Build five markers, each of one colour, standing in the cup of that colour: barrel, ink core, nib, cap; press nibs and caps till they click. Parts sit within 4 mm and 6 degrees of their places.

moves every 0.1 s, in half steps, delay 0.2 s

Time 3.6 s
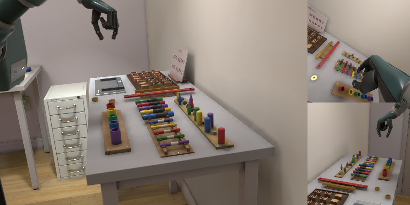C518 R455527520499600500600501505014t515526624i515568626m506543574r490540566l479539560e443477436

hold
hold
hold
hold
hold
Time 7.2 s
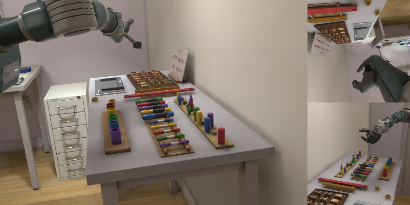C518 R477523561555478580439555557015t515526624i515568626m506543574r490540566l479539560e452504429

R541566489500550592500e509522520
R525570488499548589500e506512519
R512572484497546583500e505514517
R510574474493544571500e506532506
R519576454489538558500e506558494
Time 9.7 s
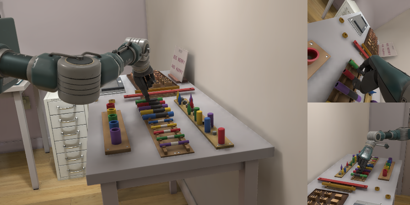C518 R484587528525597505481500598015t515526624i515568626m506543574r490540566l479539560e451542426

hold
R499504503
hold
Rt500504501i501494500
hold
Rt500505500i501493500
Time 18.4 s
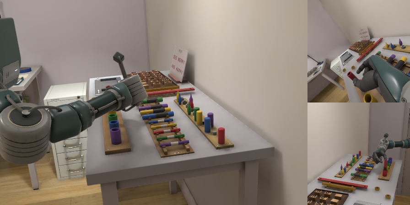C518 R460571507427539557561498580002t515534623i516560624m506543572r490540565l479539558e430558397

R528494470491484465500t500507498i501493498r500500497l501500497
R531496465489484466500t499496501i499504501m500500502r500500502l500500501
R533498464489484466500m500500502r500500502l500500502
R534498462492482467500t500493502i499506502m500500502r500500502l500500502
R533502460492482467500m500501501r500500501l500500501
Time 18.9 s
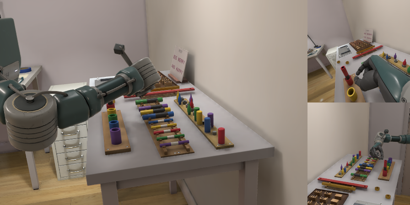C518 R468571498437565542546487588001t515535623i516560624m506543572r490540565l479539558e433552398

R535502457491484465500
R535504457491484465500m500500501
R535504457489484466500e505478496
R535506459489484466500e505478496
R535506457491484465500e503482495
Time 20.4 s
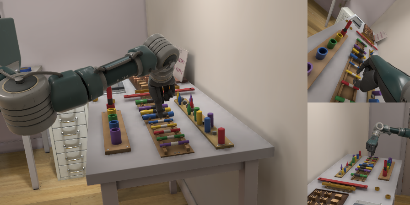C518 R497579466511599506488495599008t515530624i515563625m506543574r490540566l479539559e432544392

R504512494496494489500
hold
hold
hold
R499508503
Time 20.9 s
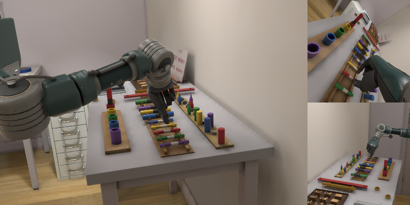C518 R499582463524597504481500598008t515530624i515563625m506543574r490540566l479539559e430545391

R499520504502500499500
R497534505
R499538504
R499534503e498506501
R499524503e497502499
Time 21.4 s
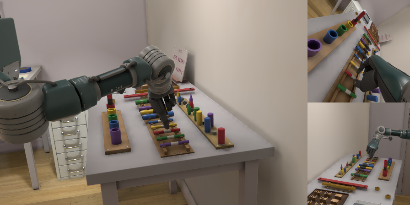C518 R499588464524597505481499598008t515530624i515563625m506543574r490540566l479539559e430547391

R498512501499500498500e498504501
hold
hold
Rt500503500i500497500
Rt500505500i501495500
hold
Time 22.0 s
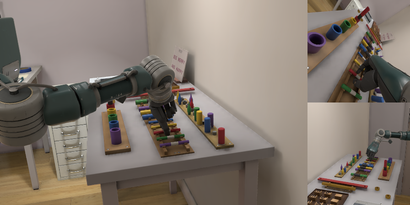C518 R500592464525597505481500598008t515530624i515563625m506543574r490540566l479539559e429548391

Rt500504500i501495500
Rt500504500i500495500
Rt500504500i500495500
Rt500503499i500497499
Rt500507497i501493497m500500498r500500498l500500499
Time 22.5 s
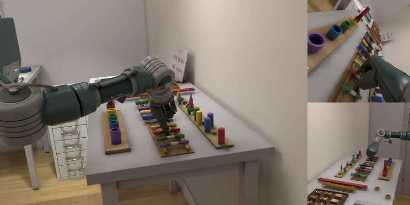C518 R500591464525597505481500598000t515536625i516557626m506543574r490540566l479539559e429548391

R499496503t501510496i502490496m500500497r500500497l500500497
R497482503m500500497l501500497
R497468503501502504500t501510497m500500497r500500497
R494464508505506515500m500500497r500500497l501501498
R493466517506512525500m500500497l500500498
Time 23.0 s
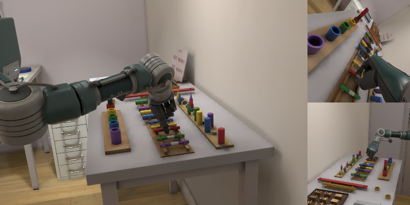C518 R499588464524597505482499598000t515537624i516556625m506543571r491540563l479539557e430547391

R489470525508514531500m500500497r500500497l500500498
R486470528509516535500m500500497l500500498
R481470531509516535500m500500497r499500497l500501498
R478470536508516533500
R475468540508516533500m500500497r500501498l500501498
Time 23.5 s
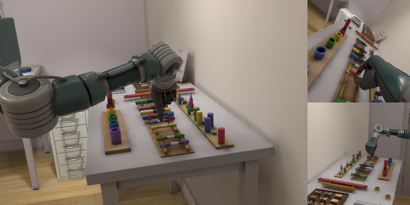C518 R495580470496599511496489599000t515537624i516556625m507544566r490540559l479540553e435545396

R474466542509516535500
R470466545509514535500e510496512
R469468548511514534500m500501499r499501499l500501499e509496510
R465468549510516532500
R463468550508516533500
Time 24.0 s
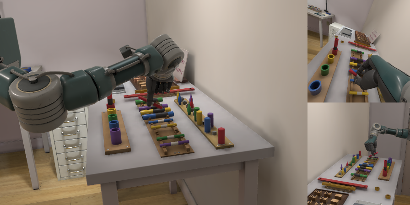C518 R488572480470593520513483598000t515537624i516556625m507544563r491541557l479541551e437545399

R463468550509516535500i501490496r500502499
R463470550509516535500
R461472550511516534500
R459474549511516534500
R460476546508516533500
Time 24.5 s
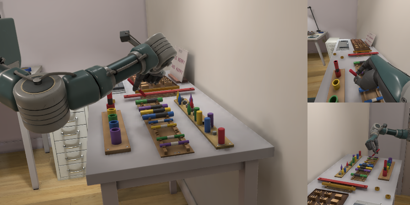C518 R477562495445576535535483592000t515537624i516556625m507545563r490543556l478542551e438547401

R460478544508514533500
R458482541509514535500
R459484536509516535500e489512491
R462488531509516535500e485510486
R463492529510516532500
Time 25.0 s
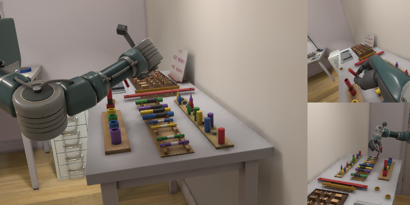C518 R466556506430552549552490585000t515537624i516556625m507545563r490543556l478542551e436550400

R464496524510516532500
R462500520508514531500
R464504513505510522500
R469506508504506511500
R480504504502502506500
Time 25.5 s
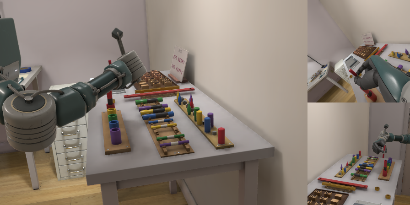C518 R456554512426528561564500577000t515537624i516556625m507545563r490543556l478542551e431554396

hold
hold
hold
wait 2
R499504503498500501500
R499508503
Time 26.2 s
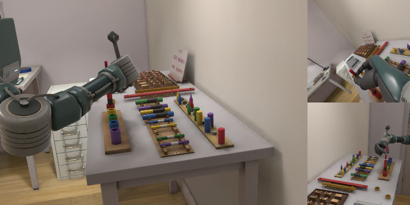C518 R454555513426525562565501576000t515537624i516556625m507545563r490543556l478542551e430555395

R499510503
R497510503
R497510503
R499510503
R498510501
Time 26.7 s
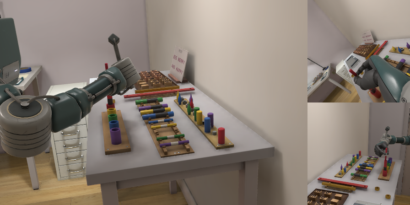C518 R454557513426525562565502576000t515537624i516556625m507545563r490543556l478542551e429556396

R496510501498500501500
R497510503
R499510503
R499510503
R498510501
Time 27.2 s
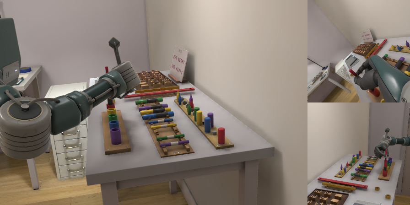C518 R454560513426526562565503576000t515537624i516556625m507545563r490543556l478542551e429557396

R496510501
R499510503
R499510503
R499510503t501505499i501495499
R498510501t499500500i500499500
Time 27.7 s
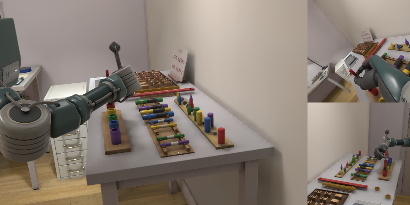C518 R454563513426526562565503576000t515537624i516556625m507545563r490543556l478542551e428559396

R498508501t500499500i500501500
Rt500499500i500501500
Rt501498500i500502500
R497500503t500497500i499503500
Rt500497499i499504499
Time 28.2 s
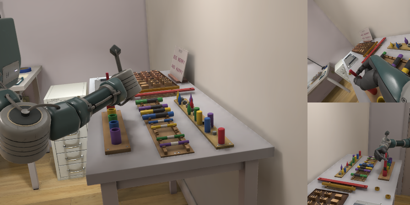C518 R454565513426526562565503576002t515534624i516558626m507545563r490543556l478542551e428560396

Rt500497500i499504500m500499504r500498504l500499503
hold
Rm500499508r500498507l501498506
Ri500501500r500500504l500499503
Rr500500504l500500503
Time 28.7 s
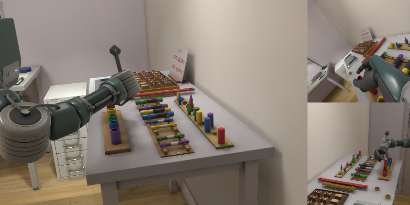C518 R454565513426526562565503576007t515530624i515563626m507543567r490541560l478541554e428560396

Rm500500502r500500502l500500502
Rm499500502r500500502
Rm499500502r500500502
R500490500t500496500i499504500m500500502l501500501
R505474496r500499501e504484494
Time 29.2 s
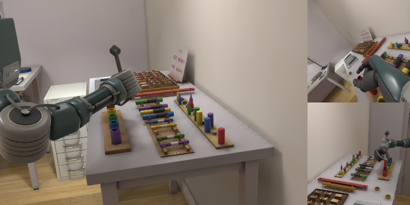C518 R454565513426526562565503576008t515530624i515564625m506543573r490541565l478540558e428560396

R509468495498498492500i500503500e511476496
R511472496496492480500l500499501e518476505
R514480498493486471500
R516488499492484467500
R519496500491484465500
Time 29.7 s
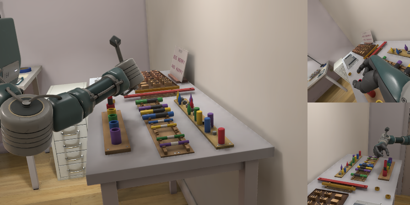C518 R457559511426536557560497580013t515527624i515567625m507543574r490540566l479539559e432554397

R519500500491484465500
R521502500491484465500
R523504499491486465500
R525506498491486465500
R527510498491484465500
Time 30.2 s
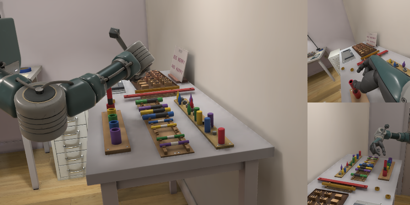C518 R464560510435563543545487588014t515527624i515567625m507543574r490540566l478539559e438550402

R525512500491484465500e519482519
R527514500491484465500e518480517
R527514500491484465500
R527516498489484466500
R527518498489486466500
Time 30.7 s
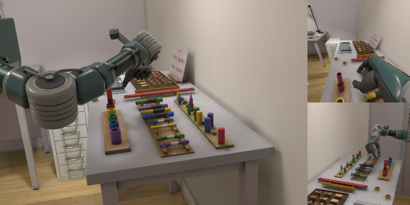C518 R472565509454584529526482595014t515527624i515567625m507543574r490540566l478539559e442545407

R525520498491484465500
R523520499491484465500
R523520499491484465500
R523520499491484465500
R521520500491484465500
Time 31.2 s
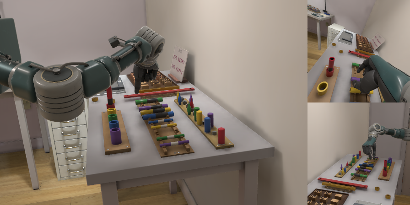C518 R480570507477596517509484598014t515527624i515567625m507543574r490540566l478539559e444544410

R517520501491486465500e503492501
R515520501491486465500e502490499
R513520500492484467500
R508520499492484467500
R506518500493488473500
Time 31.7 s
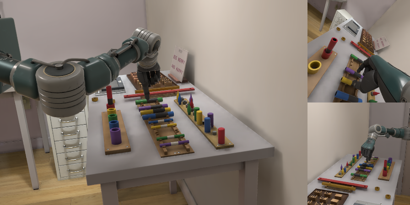C518 R487576507510599508489493599014t515527624i515567625m507543574r490540566l478539559e445542411

R503518501496492480500
R501514502496494489500
hold
R499500503
hold
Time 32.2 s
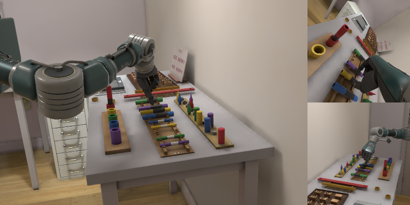C518 R489580506525597505481500598014t515527624i515567625m507543574r490540566l478539559e445543410

hold
R496508501
R496518501499502503500
R497532499
R498542501
R498538501
R498526501
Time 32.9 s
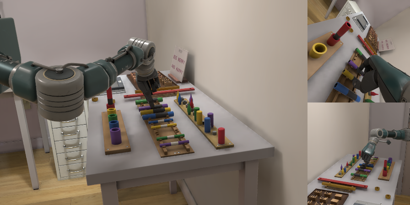C518 R488585506523597505481500598014t515527624i515567625m507543574r490540566l478539559e444546410

hold
R498504501
hold
Rt500505500i500495500
hold
Rt500505500i500495500
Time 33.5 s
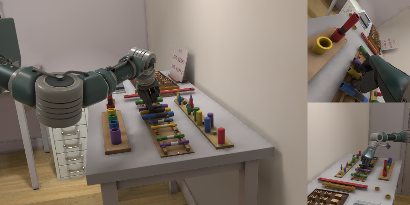C518 R488590506524597505481500598013t515527624i515567625m507543574r490540566l478539559e443548410

Rt500504500i500494500
Rt500504500i500494500
Rt501502499i501497499
Rt501507498i501493497m500500498r500500498l500500498
Rt501510496i502490496m500500497r500500497l501500497
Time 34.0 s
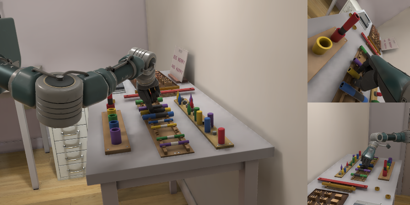C518 R488590506524597505481500598006t515531625i515561626m507543574r490540566l478539559e443547410

R497490503t501510497i501491497m500500497r500500497
R497474503t501511497m500500497r500500497l501501497
R498462501502502506500i501491497m500500497r500500497
R497462499505508517500m500500497r500500497l501501498
R496468499507514529500m500500497r500500497l500500498
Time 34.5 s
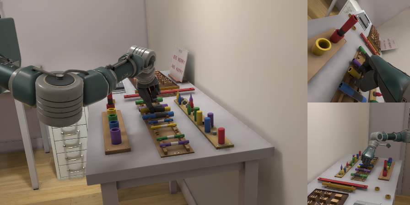C518 R488587506523597505481500598004t515533624i516560625m507543570r490540562l479539556e444546410

R493472498508514533500e503494503
R491476497508516533500m500500497r500501497l500500498e502494499
R490478495509516535500e499500498
R488480495509516535500m500500497l500501498
R486478496509516535500
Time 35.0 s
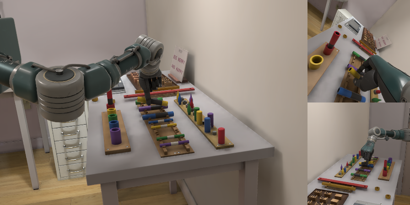C518 R486579505497599510496490599004t515533624i516560625m507544566r490540558l479540553e445544410

R484478495509516535500m500501498r499501499l500501499
R481478493508516533500
R479480494508516533500
R479480492509514535500t500509497r500502499l500501500
R479482492509514535500
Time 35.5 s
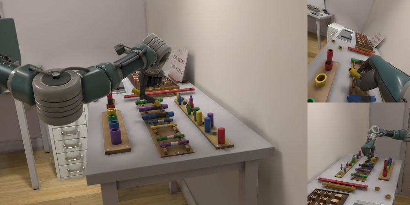C518 R481573504469593521515483597005t515533624i516560625m507545563r490541556l478541551e443546408

R477482493511516534500
R475484493511516534500e482508476
R474484491508516533500
R472486492508516533500
R470490493509516535500
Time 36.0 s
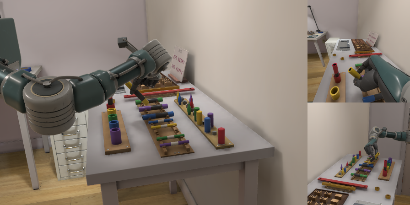C518 R475568502445576535534482592005t514533624i516560625m507545563r490543556l478542551e438549403

R472492492509516535500
R472492492509516535500
R470496493509514535500
R470498493509514535500
R470500493510516532500
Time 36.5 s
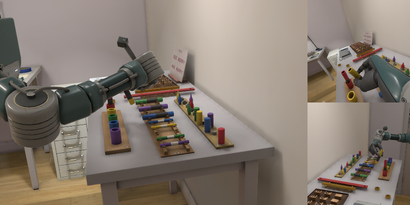C518 R467564500431552550552489584005t514533624i516560625m507545563r490543556l478542551e431553396

R468504493510516530500
R468508493507512527500e466508473
R469508495504508518500
R476508497503504510500
R487504500
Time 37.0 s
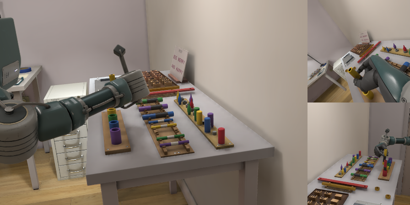C518 R460564498427529561564499577005t514533624i516560625m507545563r490543556l478542551e424556390

hold
hold
Rt502510498
R499500503498500501500
hold
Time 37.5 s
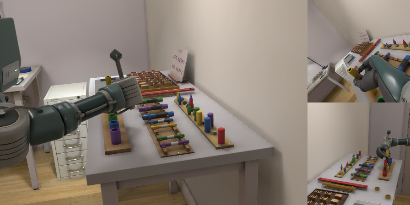C518 R457565497427525563565501576005t514533624i516560625m507545563r490543556l478542551e421557388

R497500503498500501500
R497502503496500501500
R496504501
R498506501498500501500
R499508503
